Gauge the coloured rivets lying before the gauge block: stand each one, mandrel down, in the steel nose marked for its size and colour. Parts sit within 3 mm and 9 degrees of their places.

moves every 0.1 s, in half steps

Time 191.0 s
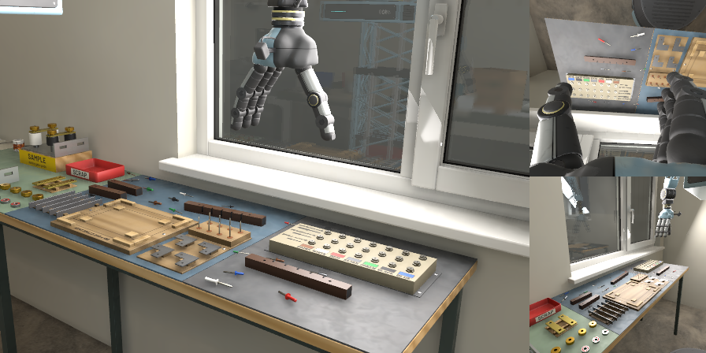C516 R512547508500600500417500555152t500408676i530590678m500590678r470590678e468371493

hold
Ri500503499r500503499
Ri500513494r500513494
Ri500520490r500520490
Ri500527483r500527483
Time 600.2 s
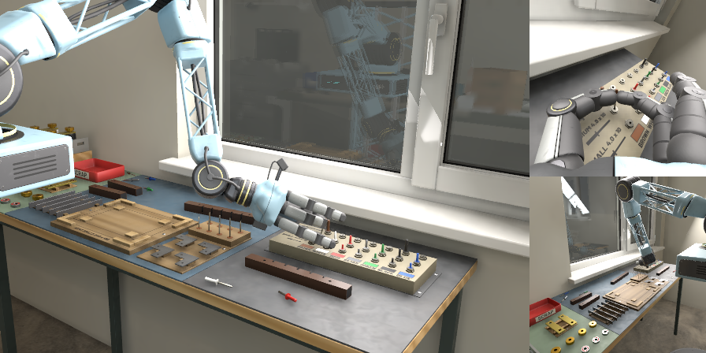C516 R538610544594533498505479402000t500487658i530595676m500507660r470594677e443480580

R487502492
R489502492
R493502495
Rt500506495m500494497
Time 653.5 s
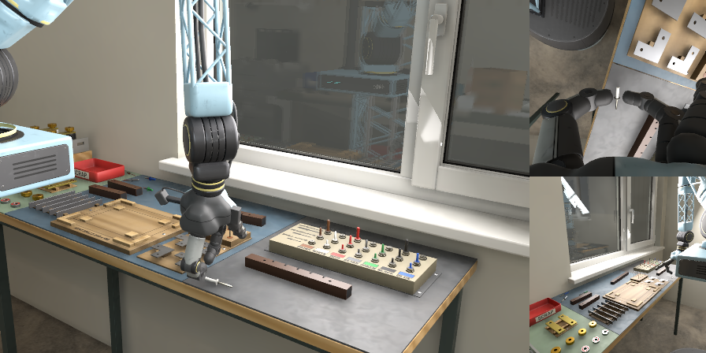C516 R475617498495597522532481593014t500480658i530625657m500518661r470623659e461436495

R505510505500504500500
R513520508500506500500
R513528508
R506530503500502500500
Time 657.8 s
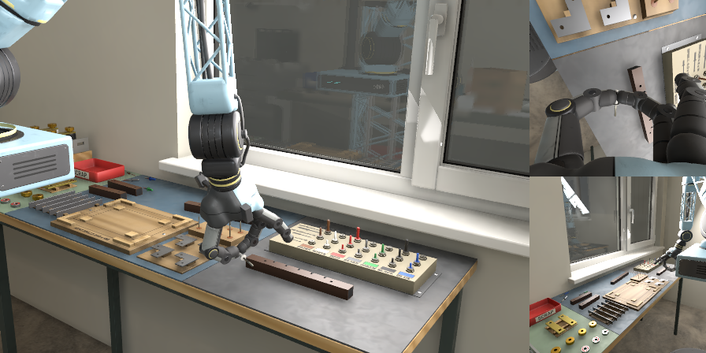C516 R493612506516592534581467549000t500486657i530600674m500508660r470600674e460434487

R572472539521566494500i500495502r500496502
R575474544522564492500m500493497r500497502
R579476547524564490500i500497501r500497501
R583478549524564488500
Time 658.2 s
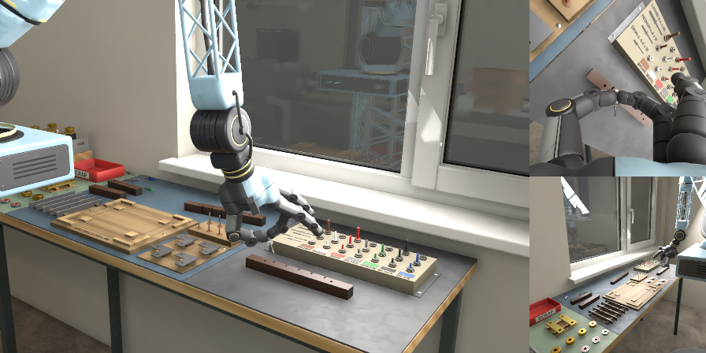C516 R508606515536586536592460503000t500486657i530596676m500508660r470596676e459434491

R587478550527564487500
R586480552527564487500
R586482554527562485500
R587484556527562483500
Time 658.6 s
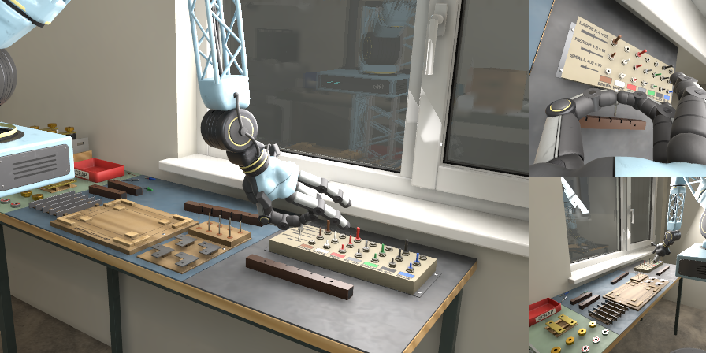C516 R526602525558575531579457456000t500486658i530595676m500508660r470595676e460437503

R587488556527562483500e510534593
R584492556528562481500e509540597
R580494555528560479500
R576500552528560479500
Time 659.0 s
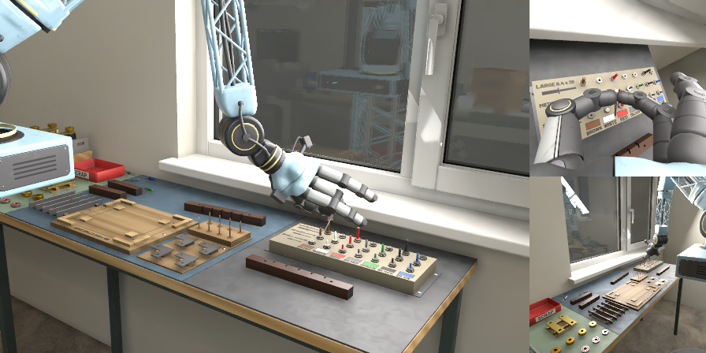C516 R544600535576563516547463420000t500486658i530595676m500508660r470595676e463444519

R572504551529560477500
R559510547528556479500
R544516538526550480500
R528518523519542483500
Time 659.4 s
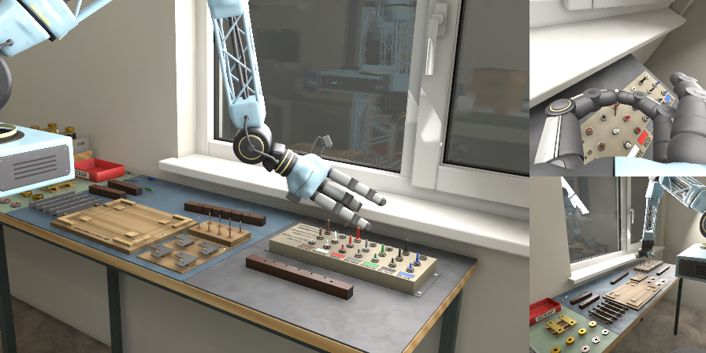C516 R556601544586551496509477403000t500486657i530595676m500508660r470595676e465455534

R512522514514532488500
R503516509507520493500
hold
R500502502500502500500m500495498r500500501
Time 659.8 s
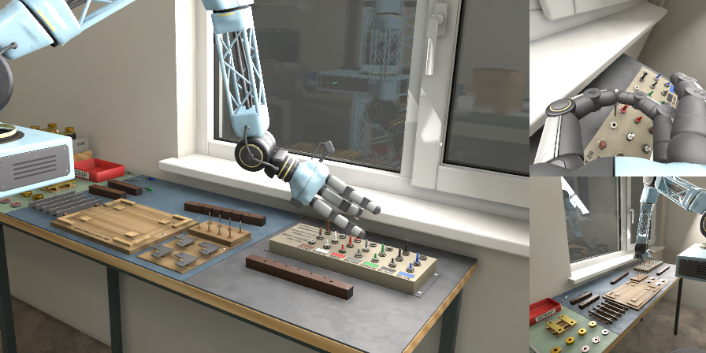C516 R558604545587547485492484402000t500486657i530595676m500508660r470595676e467461540

Rt500503498i500501500m500497499r500501500
R500500500i500506498m500498499r500505498
R498502500i500508496r500508496
R486506501500500498500i500508496r500509496
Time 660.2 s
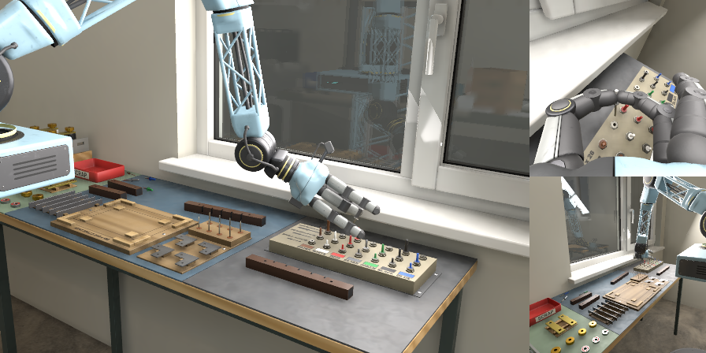C516 R558604546587547485492484402000t500486657i530599675m500508661r470598675e467461540

R475512504i500506497r500506496
R479514502
R492512499i500502499r500502498
R501508496
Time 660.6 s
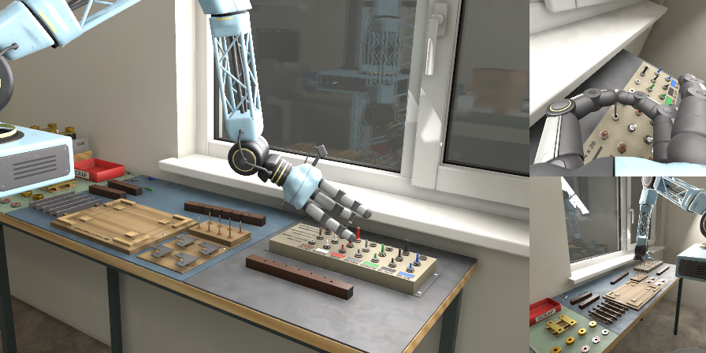C516 R554606546588546485492484402000t500486657i530606671m500508660r470605670e467463541

R502508498
R502508498
R502508498
R498506498
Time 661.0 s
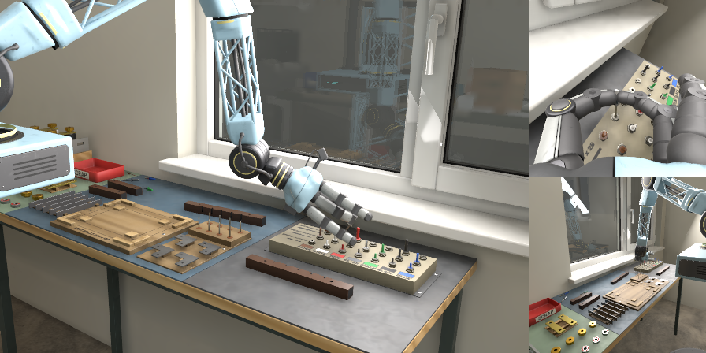C516 R555608545588546485492484402000t500486657i530606671m500508661r470606670e468464541

R494504499
R488502500
R484498499
R480496498
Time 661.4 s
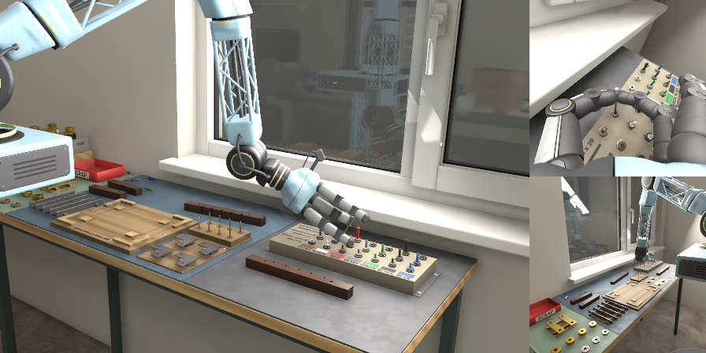C516 R553608545588546485492484402000t500486657i530606671m500508661r470606670e468464542

R480496496
hold
R496498497i500501499r500501500
R500498500m500496498
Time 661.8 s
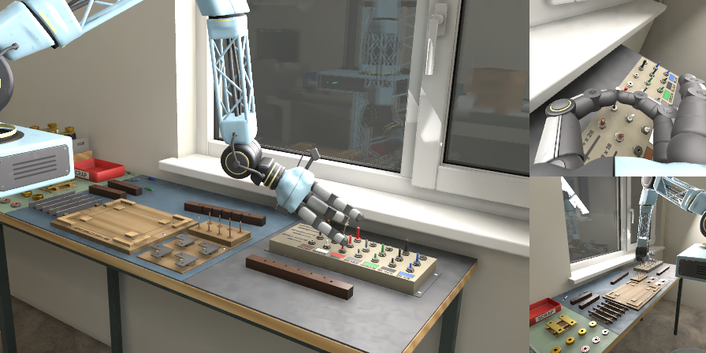C516 R550608545588546485492484402000t500487657i530606671m500508661r470607670e467463542

hold
hold
R494500499
R488502498
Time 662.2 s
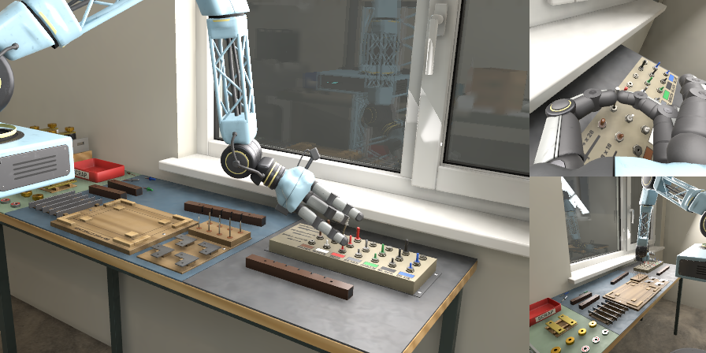C516 R550607545588546485492484402000t500487657i530607670m500508661r470607670e467463542

R488510498
R494518499
R498522500
R500520500
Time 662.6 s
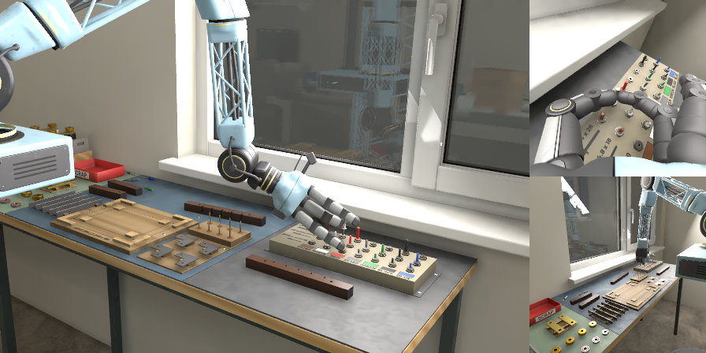C516 R548610544588546485492484402000t500487657i530607670m500508661r470607670e468465543

R500512500
hold
Ri500499501m500495497r500499501
Rt500503499i500497502m500494497r500497502
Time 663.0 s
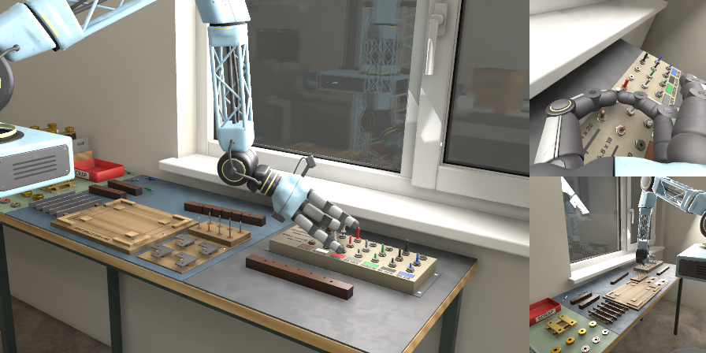C516 R548612545588546485492484402000t500487657i530607670m500509661r470607670e468467543

Rt500502500m500496498
Rt500501500i500499500m500498499r500499500
R502502500t500500499i500502499m500499500r500502499
R502504500t500499500m500501500
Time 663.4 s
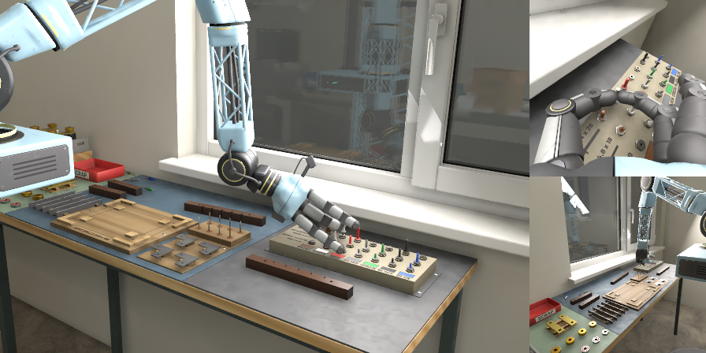C516 R548612545588546485492484402000t500486657i530606671m500509661r470606671e468467543

hold
Rt500498500m500502500
Rt500498500m500502500
R498494500t500495500i500501499m500506500r500501499
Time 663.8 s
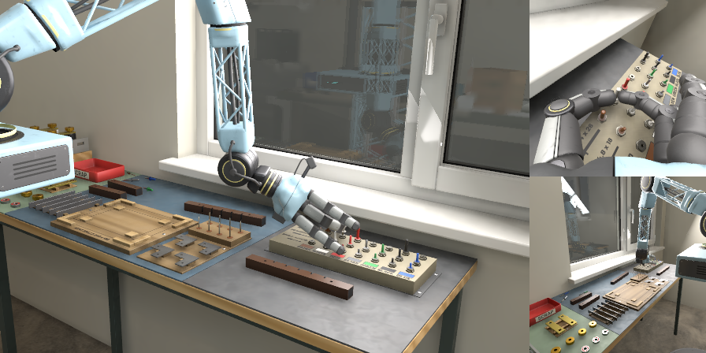C516 R549612545588546485492484402003t500485657i530607670m500511661r470607670e469467543

R496486501t500493500i500509494m500508499r500509494
R495474503t500495501i500513491r500513491
R495464507t500498501i500513490r500513490
R495466507t500500501i500509493m500501500r500508493
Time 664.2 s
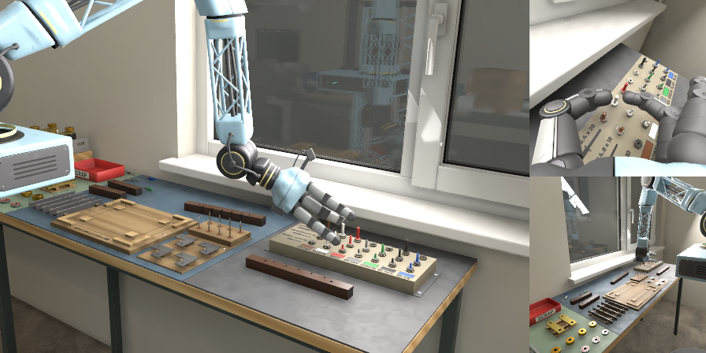C516 R548607545588546485492484402015t500479658i530620661m500518660r470620661e466463543

R495480503r500505495
Ri500503497
Rr500502498
hold
